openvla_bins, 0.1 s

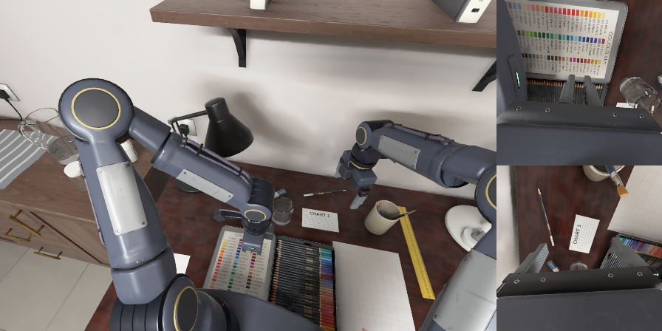R 306 73 721, 0 66 75, 14 74 -66, 110. L 19 218 643, 0 66 75, 21 -73 65, 15. Base. Camera 760, 0 -66 -75

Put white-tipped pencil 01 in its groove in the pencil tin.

128 128 128 128 128 128 255 128 128 128 128 128 128 34 133 130 128
